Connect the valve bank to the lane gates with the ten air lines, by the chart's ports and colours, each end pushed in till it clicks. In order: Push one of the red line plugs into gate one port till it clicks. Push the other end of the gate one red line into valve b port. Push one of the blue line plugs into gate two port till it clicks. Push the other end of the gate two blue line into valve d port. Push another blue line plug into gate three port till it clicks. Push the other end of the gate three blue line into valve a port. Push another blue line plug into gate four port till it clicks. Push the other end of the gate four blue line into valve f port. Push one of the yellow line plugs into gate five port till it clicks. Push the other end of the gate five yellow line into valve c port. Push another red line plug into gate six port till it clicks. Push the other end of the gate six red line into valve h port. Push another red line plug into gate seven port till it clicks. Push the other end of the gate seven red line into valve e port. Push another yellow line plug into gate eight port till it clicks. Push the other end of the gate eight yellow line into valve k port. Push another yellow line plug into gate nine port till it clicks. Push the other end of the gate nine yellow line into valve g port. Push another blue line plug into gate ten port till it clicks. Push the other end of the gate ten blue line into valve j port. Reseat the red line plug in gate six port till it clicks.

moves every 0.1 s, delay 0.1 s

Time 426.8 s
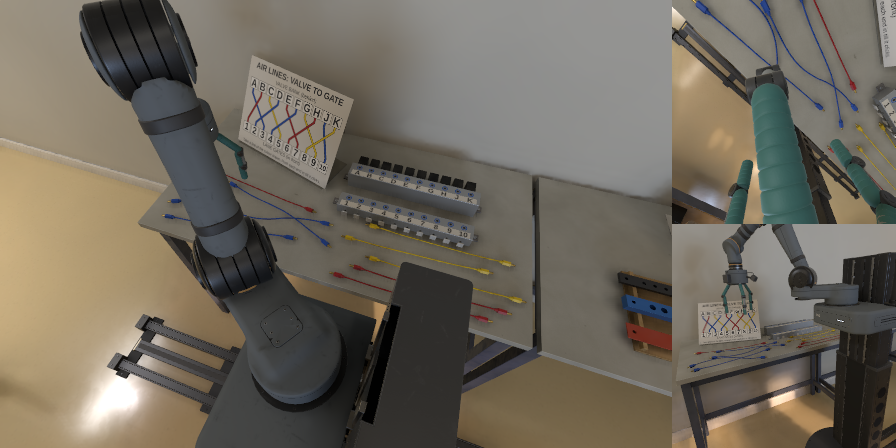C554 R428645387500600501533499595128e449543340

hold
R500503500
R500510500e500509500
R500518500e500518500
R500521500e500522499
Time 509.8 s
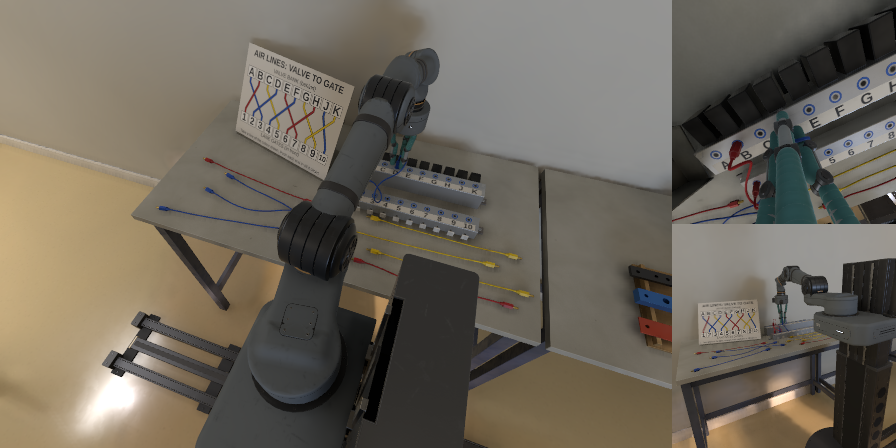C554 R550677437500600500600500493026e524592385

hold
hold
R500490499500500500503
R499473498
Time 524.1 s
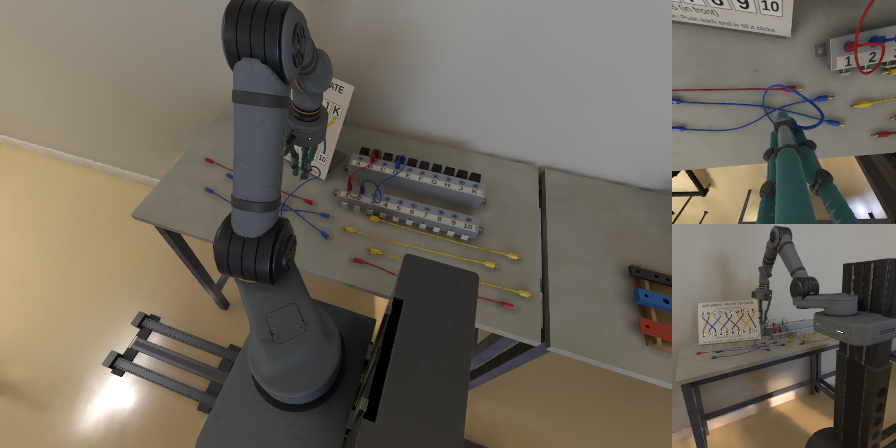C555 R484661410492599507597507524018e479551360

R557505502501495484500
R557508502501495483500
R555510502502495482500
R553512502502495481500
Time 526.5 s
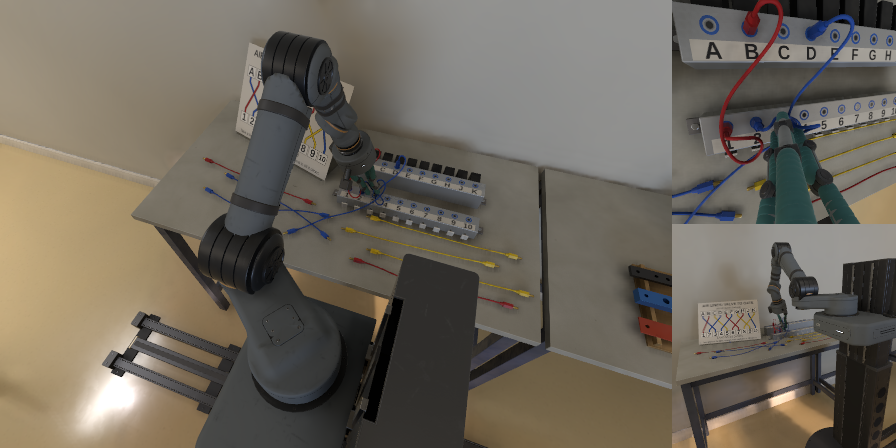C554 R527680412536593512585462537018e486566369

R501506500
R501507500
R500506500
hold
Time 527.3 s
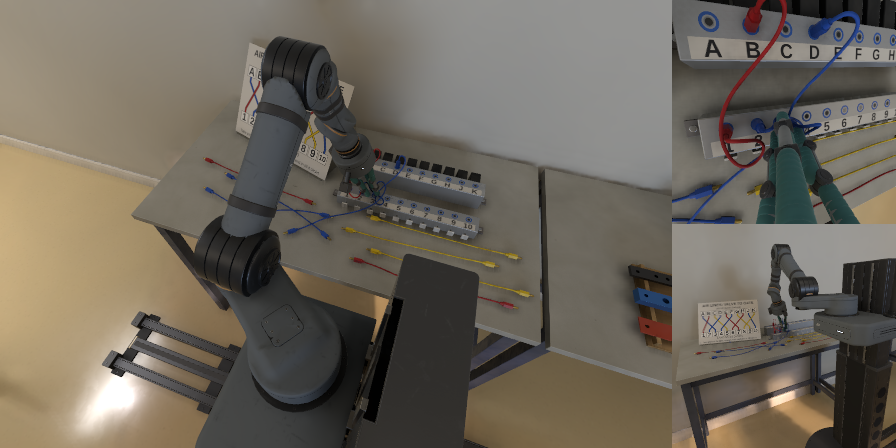C554 R527682412536592513585461537018e485568370

R501501500497500507510
R502499501495500514504
R506500502494500517500
R506500502494500517500
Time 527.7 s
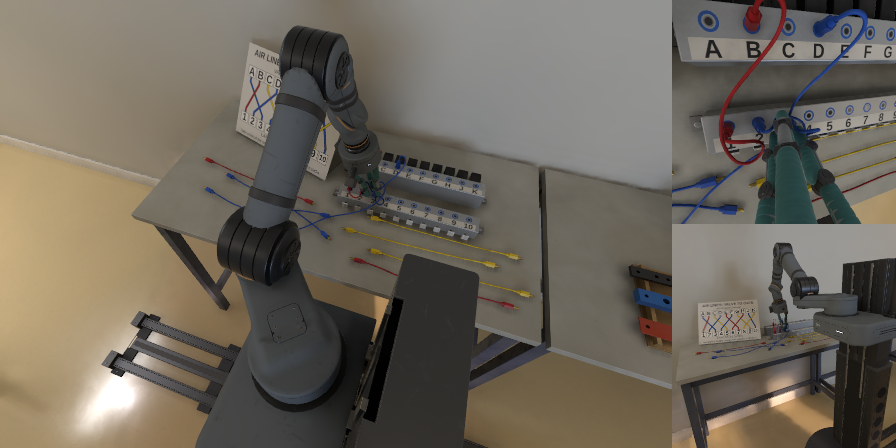C555 R528682412522597507589477539022e496565373

R504500502495500518500
R503500503496499518500
R503500503498499512500
hold
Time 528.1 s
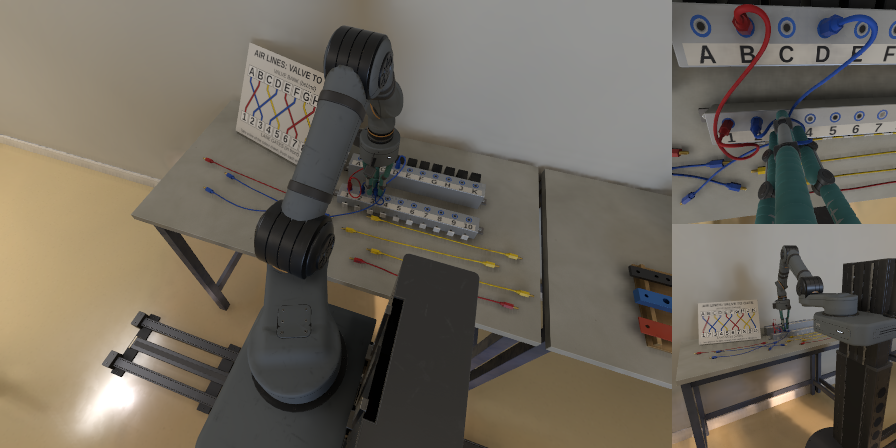C555 R530682413501600500592499540022e510567375

hold
R498500500500500500478
hold
hold
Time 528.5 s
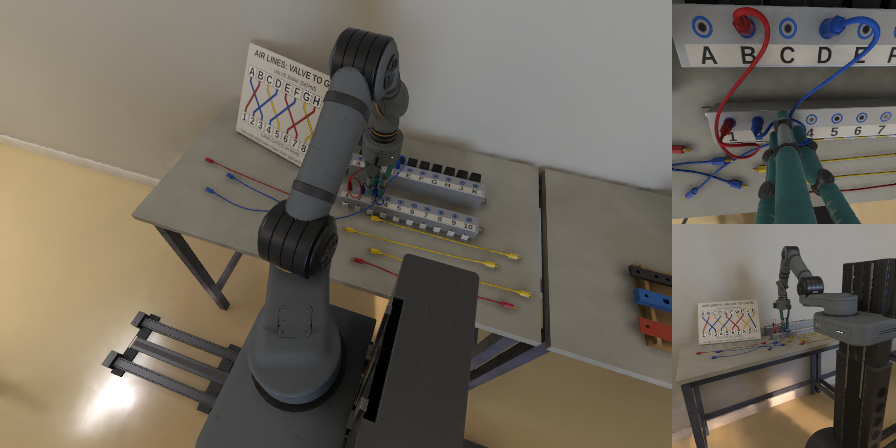C555 R530682413500600500592500540015e511568375

hold
hold
hold
R500500501
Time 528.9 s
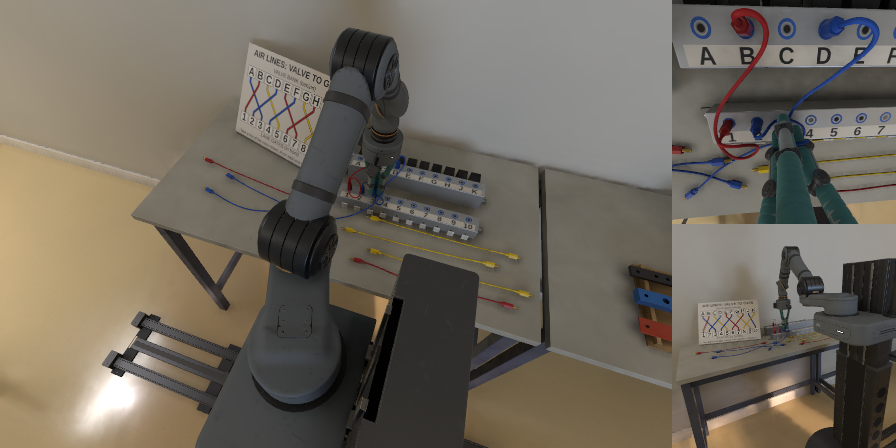C554 R530682413500600500592500540012e511568375

R500503501
R500507500
R500511500
R500513501
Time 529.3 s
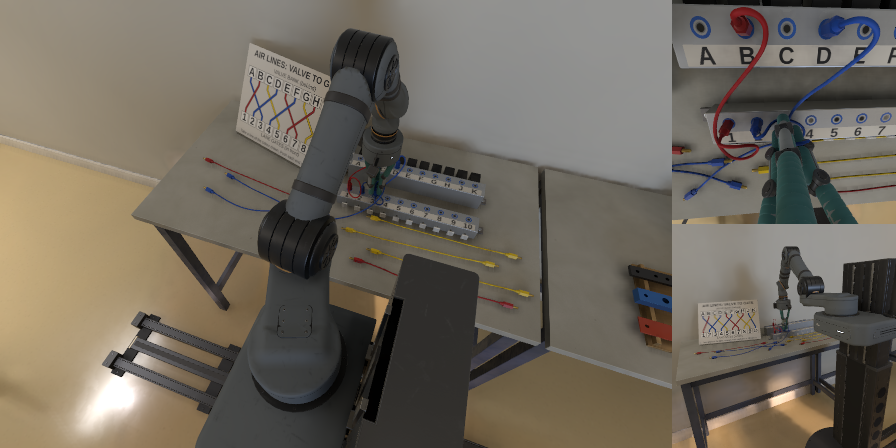C554 R530683414501600501592499540012e511568377

R500514501
R500514501
hold
hold
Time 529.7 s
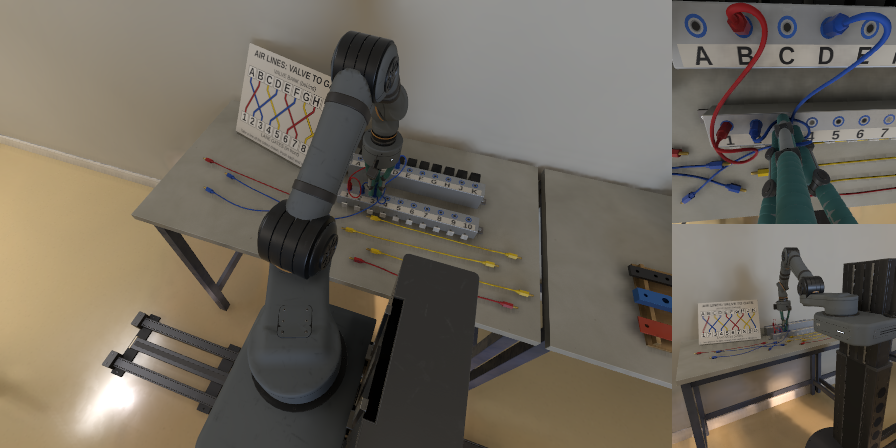C554 R530684414501600500592499540012e511569377

R500506501
R500501501
R500499501
R500498501
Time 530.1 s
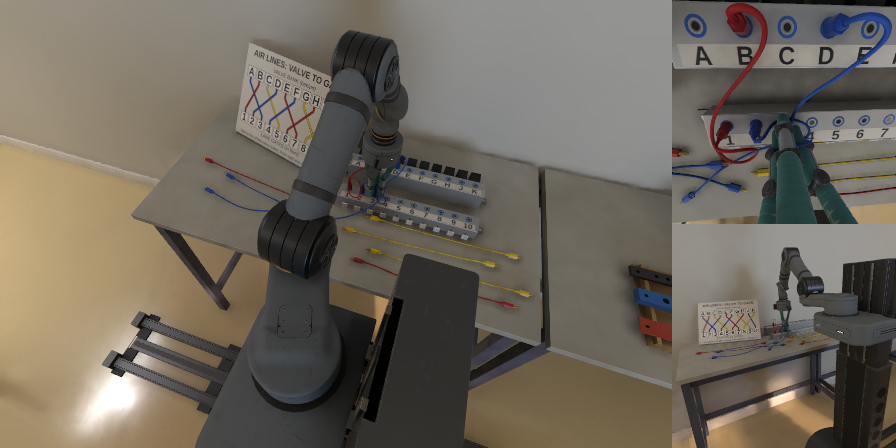C555 R530684413500600500592500540012e511569376

hold
hold
R500498501500500500515
hold
hold
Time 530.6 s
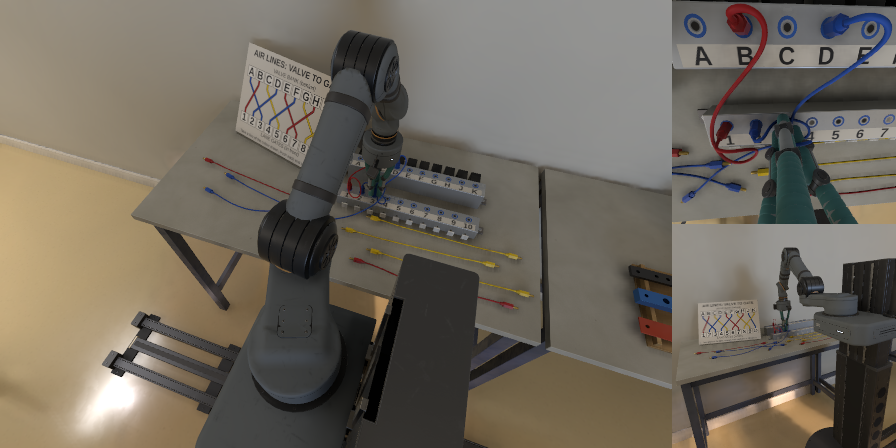C555 R530684413500600500592500540016e511569376

hold
hold
hold
R500491499500500500503
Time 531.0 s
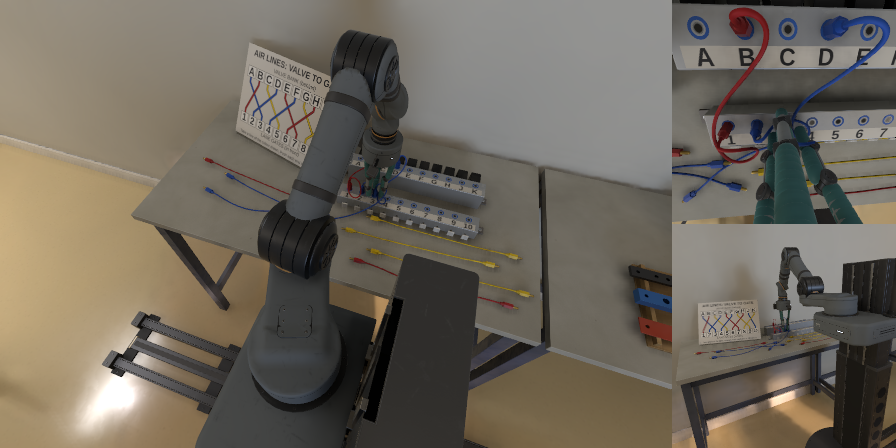C555 R530683413500600500592500540027e511569376

R499474497
R498460496e496475483
R499452495
R495454493499501504500
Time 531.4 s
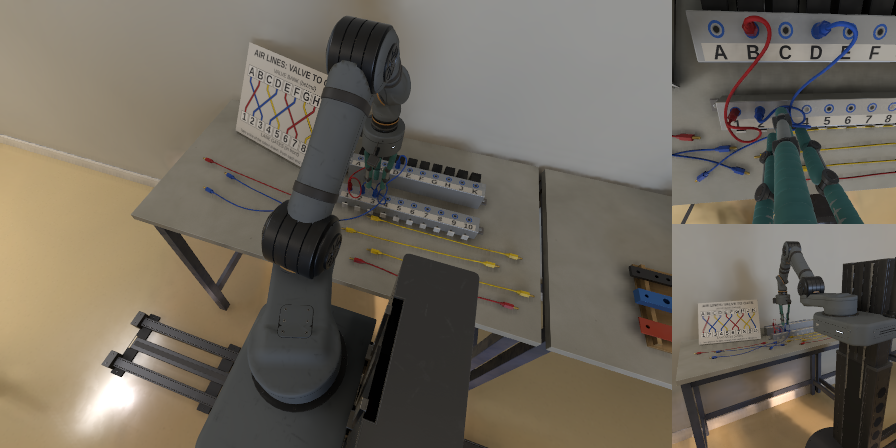C554 R530668412501600500592499540030e509559369

R486463491496501510500
R477475489494500514500
R472486486493500516500
R466496484492501518500
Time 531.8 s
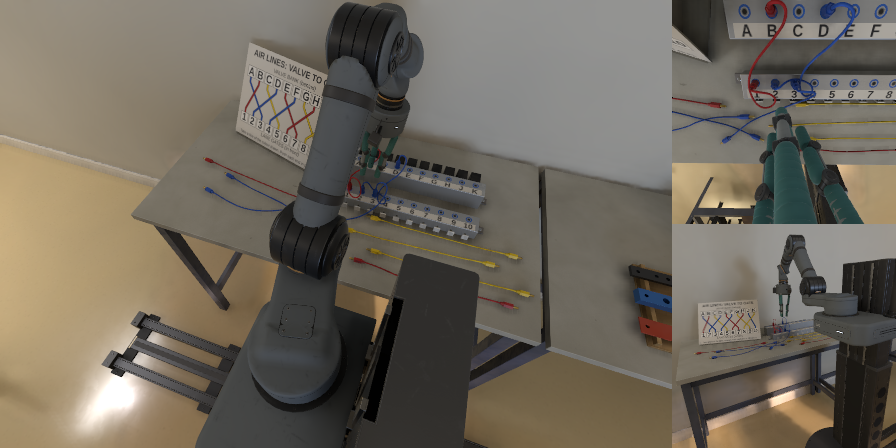C555 R521656407483598494590518539030e510555365

R460503482492501518500
R457510481493501518500
R455516480493501517500
R456521481493501517500
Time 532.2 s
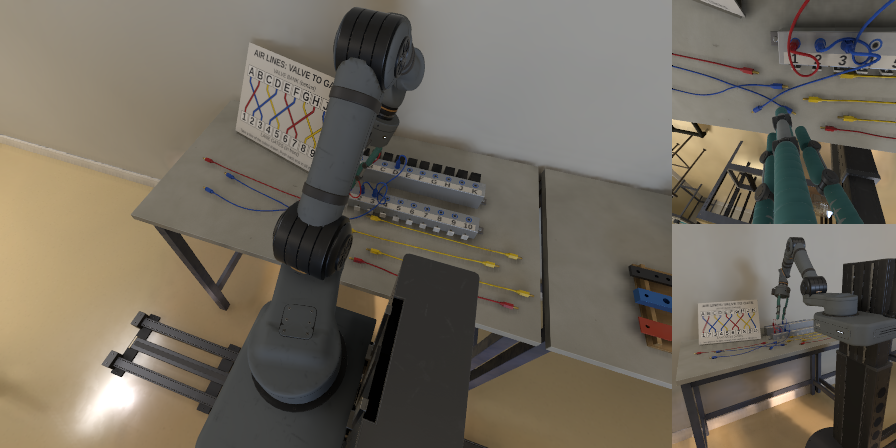C554 R503660399459590484583545534030e512559369

R458526482493501517500
R463530484493501517500
R467534486493501517500
R474535488494501515500
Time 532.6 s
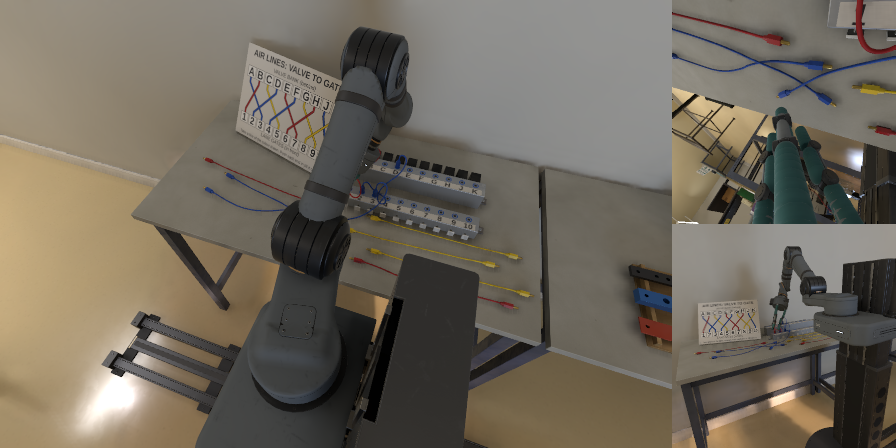C554 R485673391437574475568568527030e516572378

R481535492496501511500
R489526495498501507500
R495512498499501503500
hold
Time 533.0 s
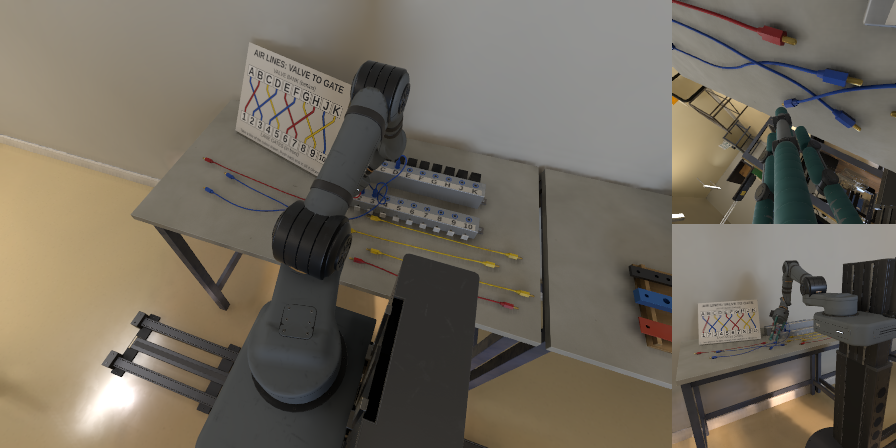C555 R480684389428564472560577523030e520585384

R501500500
hold
R500500500
R498501499500500499505
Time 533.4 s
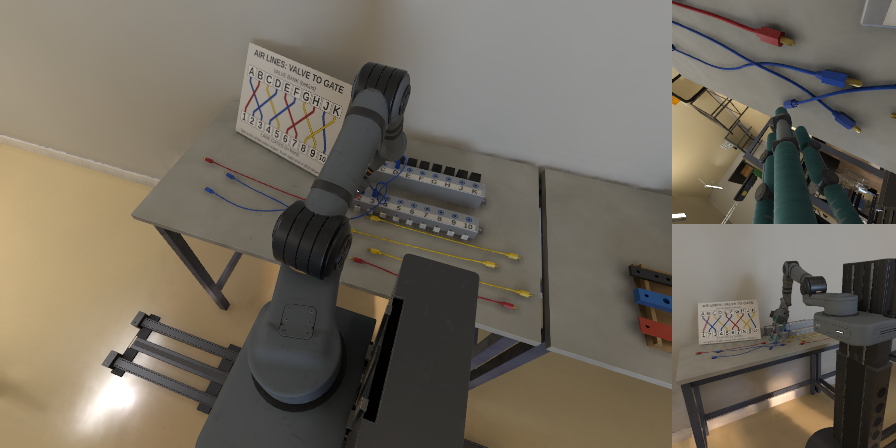C555 R480684389428564473560577523030e520585384

R491508496501502497500
R484515493502504496500
R484517493501503497500
R490516496
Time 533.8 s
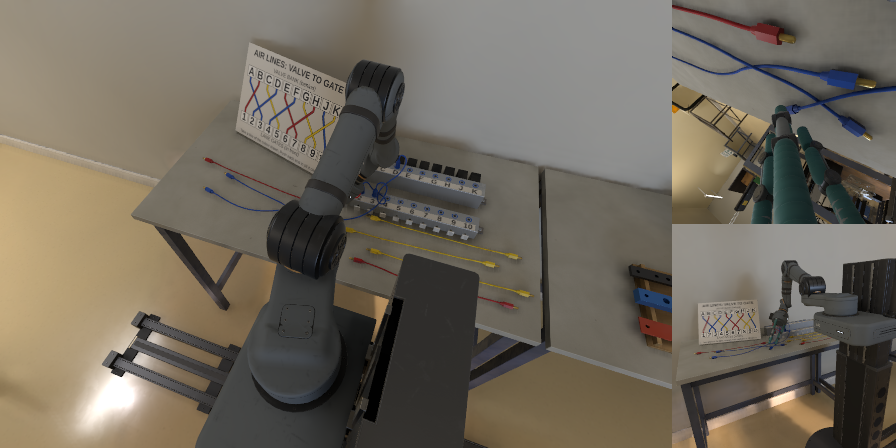C554 R474689387430568476564574522035e517585385

R496512499
R499509500500500500495
R500505500
R500503500500500500490
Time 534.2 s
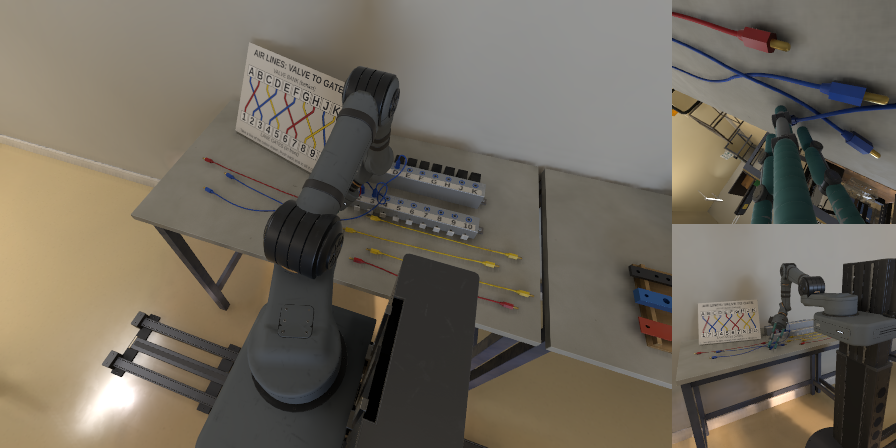C554 R473693387430567477564574522031e516588386

R500503500
R500501501500500499500
hold
hold
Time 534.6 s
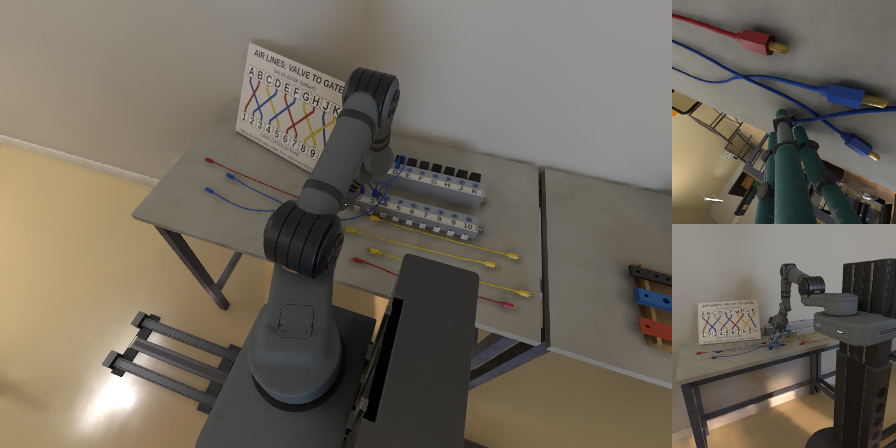C554 R473693387430568477564573522025e516588386

hold
R500501501500500500496
R501501501
R501501500500500500477
hold
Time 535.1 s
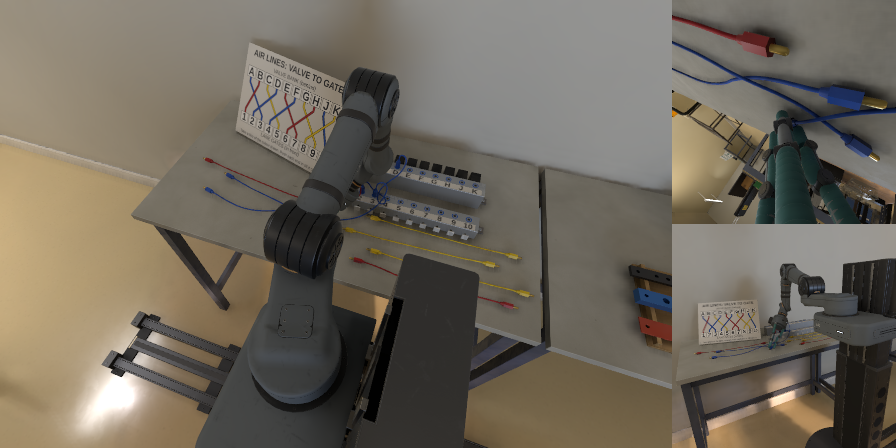C555 R474693387430568477564574521020e516589386

hold
hold
hold
hold
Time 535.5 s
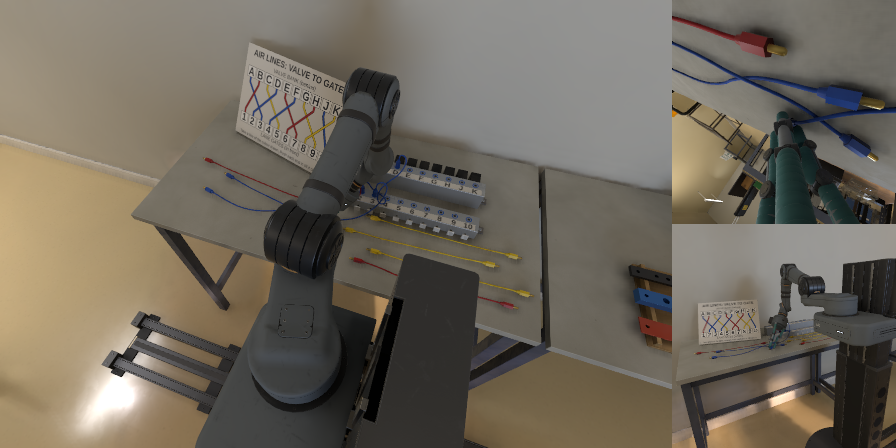C555 R474694387430568477564574521018e516589386

hold
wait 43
R500497500
R500492500
R500485500
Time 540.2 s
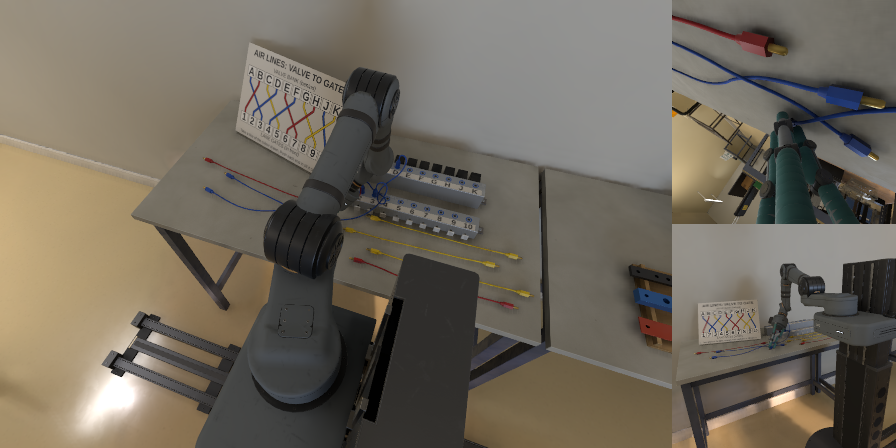C555 R474693387430568477564573522018e516587385

R500478500
R500481500
R500491500
hold
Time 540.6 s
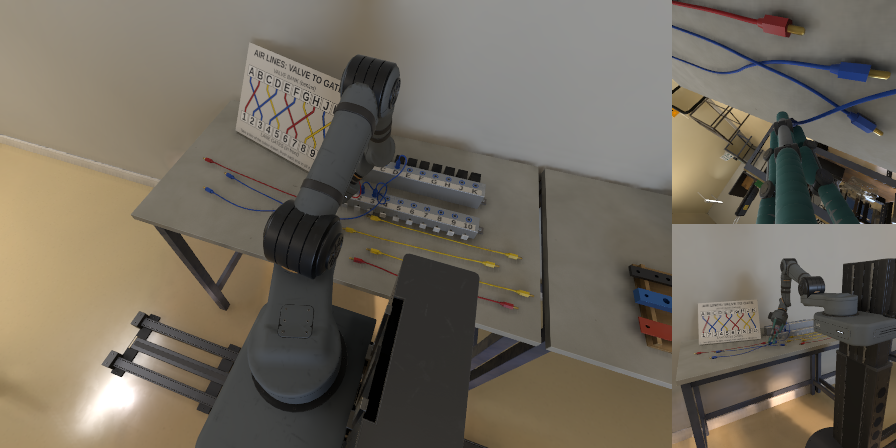C554 R474685387431568477565573522018e515581383

hold
R500500500
hold
R501493501501500497500
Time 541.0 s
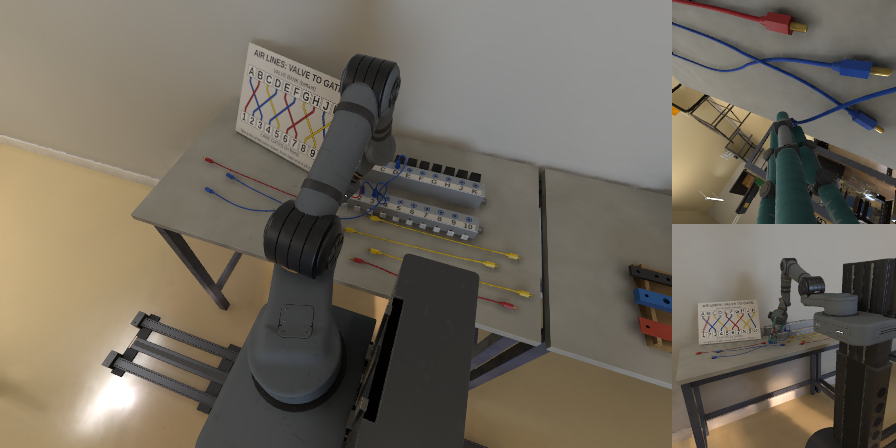C554 R474685387430568477564574521018e515581383

R502480504503499492500
R504471507505499487500
R507472511506499485500
R510477515506499484500
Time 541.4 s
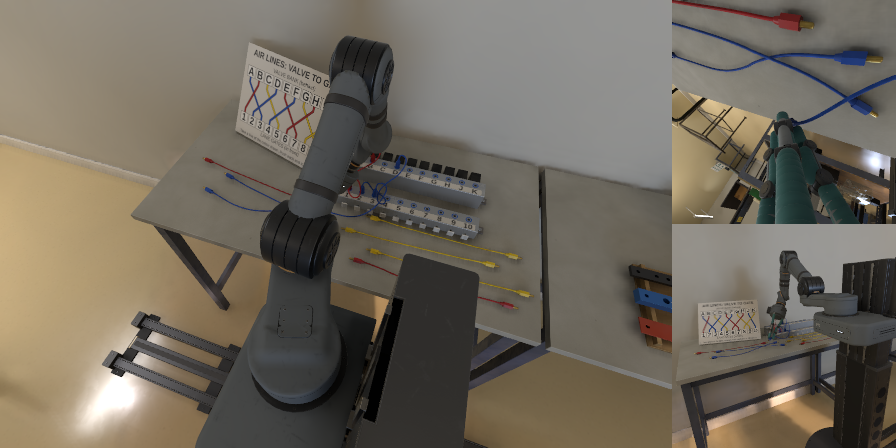C554 R475676389441579481574562526018e506565375

R513480519506498483500
R515482521506498483500
R517483523506499483500
R519485526506499483500
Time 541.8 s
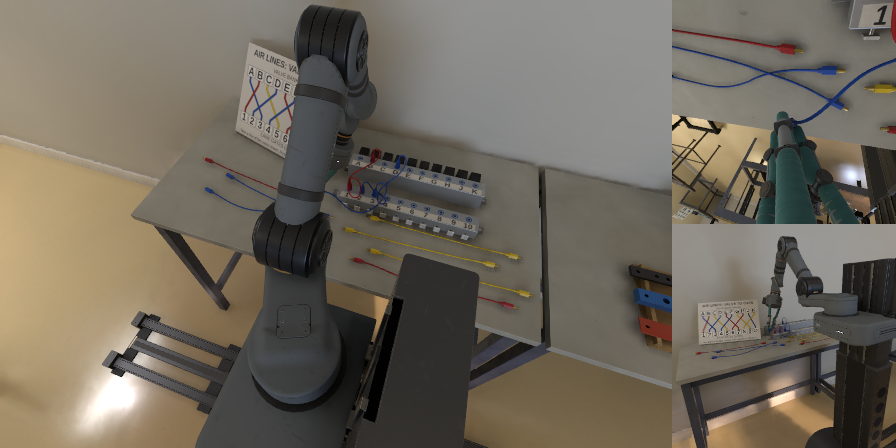C554 R481667398463592488587538532018e495555368

R521487528506499483500
R522490530507499483500
R523492530507499483500
R524493531507499482500
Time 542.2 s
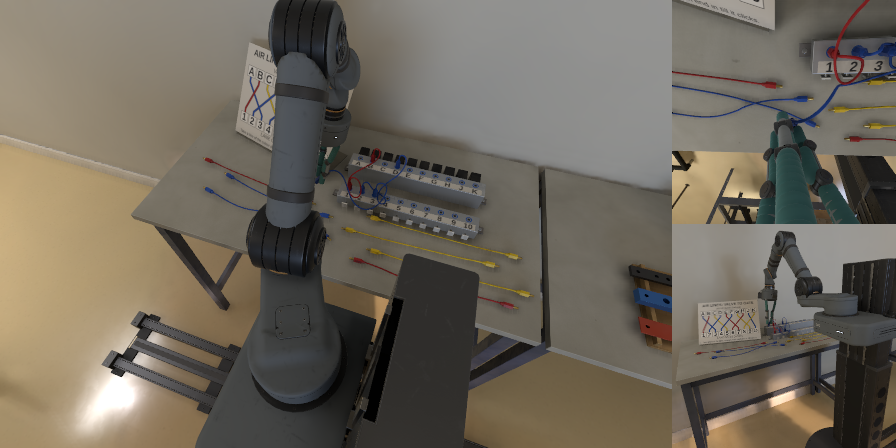C555 R491661410488599498593512536018e489553366

R524495531507499482500
R524498531507499482500
R524500531507499482500
R523501529507499482500
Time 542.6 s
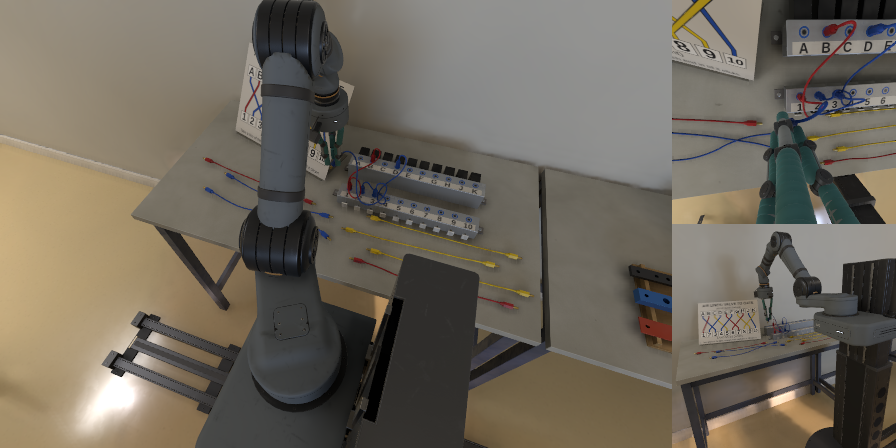C554 R501659424514599507592484537018e483556370

R522503528508499482500
R521506526508499482500
R519508524507499481500
R517510521507499481500
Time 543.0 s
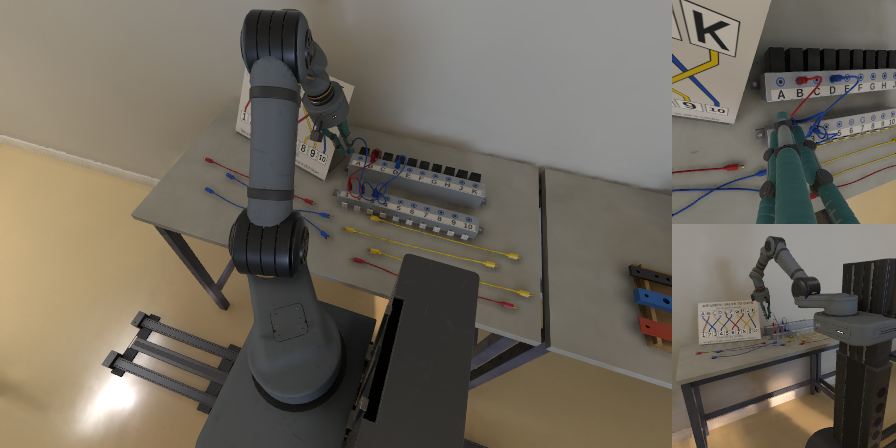C554 R511660436539590518584457534018e476562375

R515512519507499482500
R512516515506499485500
R509520511504499490500
R507518506502500494500
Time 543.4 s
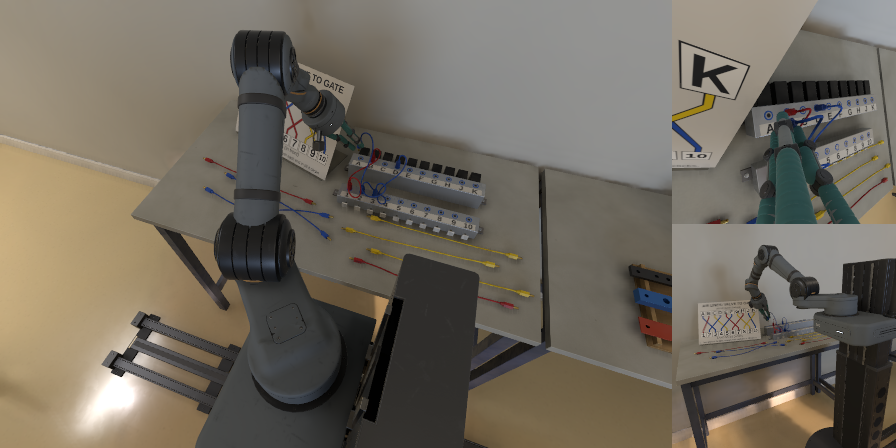C554 R516666444558577526571437531018e471573381

R504510502
hold
hold
hold
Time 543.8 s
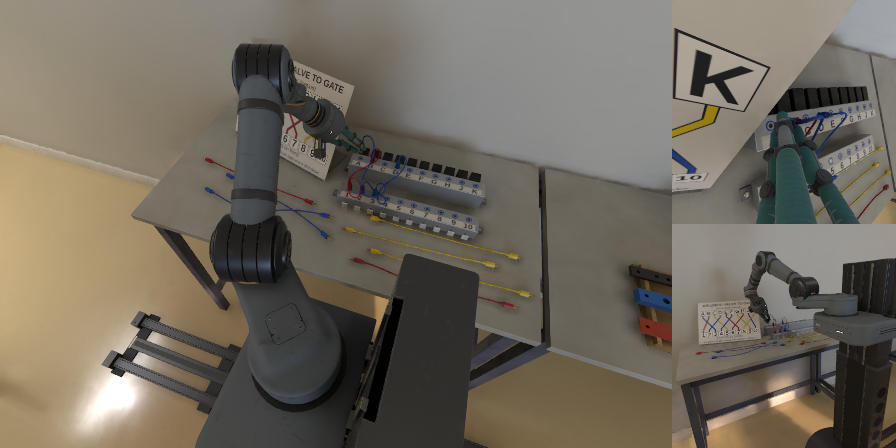C554 R518669445561575527569434530018e470575382

hold
hold
R501501499
hold
hold
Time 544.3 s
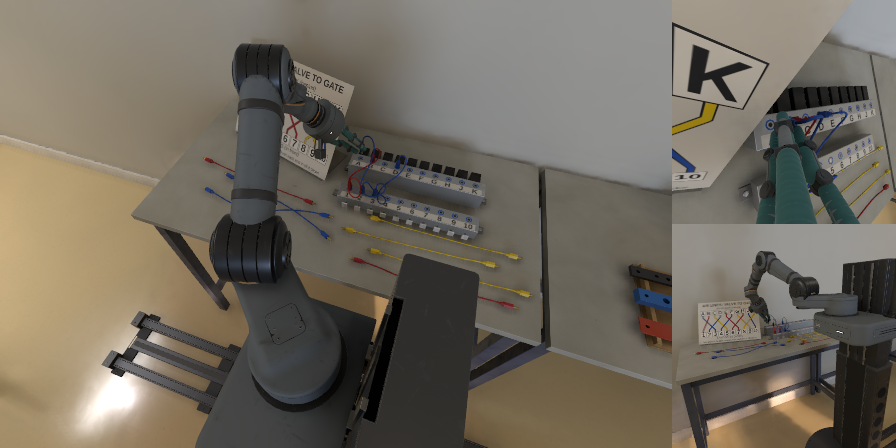C554 R518670445560575527569434530018e470575382

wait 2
R499501500
R498507501500501499500
R497512502499501497500
R498512502
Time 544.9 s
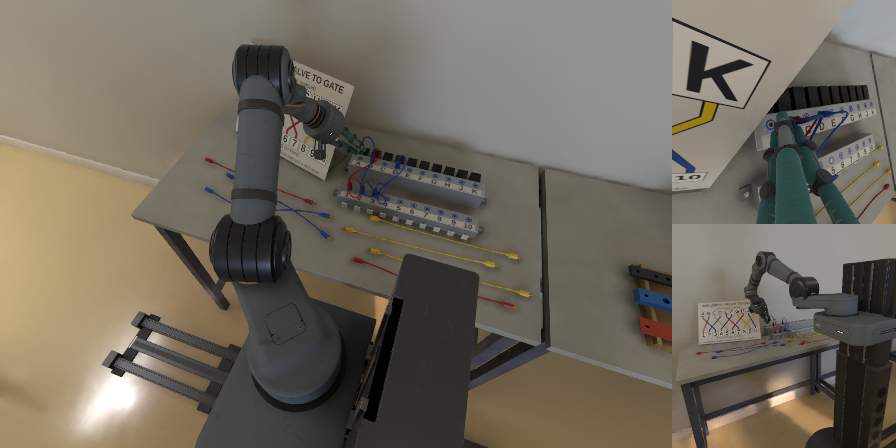C554 R517672445562575526569433529018e469578384

R499508501500500499500
R500506500
R500506499
R500506500
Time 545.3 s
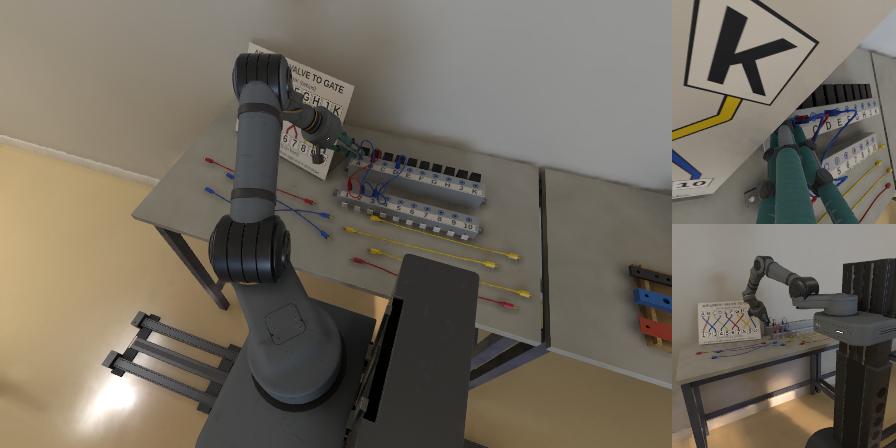C554 R517675446563574525567432529018e468581385

R500507500
hold
hold
hold
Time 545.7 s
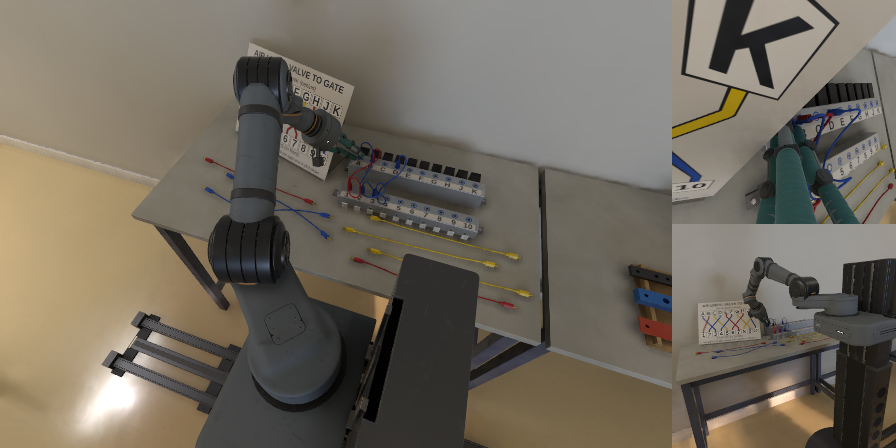C554 R517677446563573526567432529018e468582385

R500501500497500507510
R500499500494500513504
R501498500494500515500
R501498500494500516500
